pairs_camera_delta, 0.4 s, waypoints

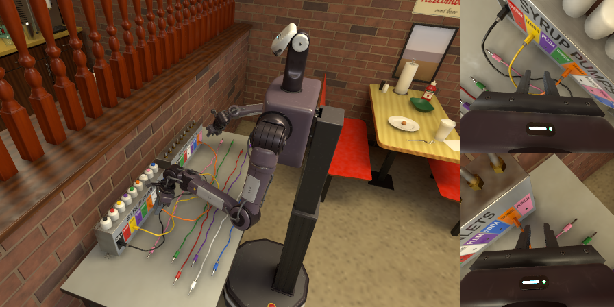R -123 -120 1805, -40 37 84, 79 -33 52, 27. L -332 250 1286, -45 79 42, -33 -58 75, 27. Base. Camera 1878, 5 -80 -60

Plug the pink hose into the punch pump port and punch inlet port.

R: position x=+41 y=-12 z=+30 rotation rx=-0.9 ry=+18.4 rz=+13.2 | L: position x=+4 y=+46 z=-49 rotation rx=+1.2 ry=-19.7 rz=-14.6 | base forward=+0 left=+0 turn_left=+0.0
